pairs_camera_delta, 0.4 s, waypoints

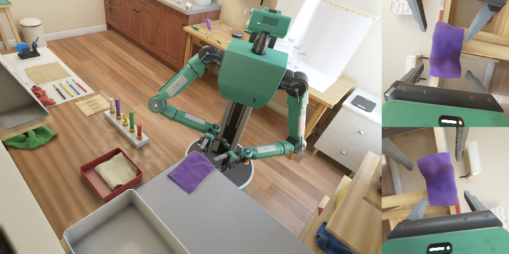R 53 146 1274, -40 58 -71, 13 -73 -67, 94. L 122 209 1241, -87 24 -44, -14 73 67, 108. Base. Camera 1727, 14 -73 -67

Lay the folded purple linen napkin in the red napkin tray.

R: position x=-16 y=+15 z=-20 rotation rx=-0.5 ry=-0.1 rz=-0.2 | L: position x=-25 y=+14 z=-22 rotation rx=+0.0 ry=+0.1 rz=-0.1 | base forward=+0 left=+0 turn_left=+0.0
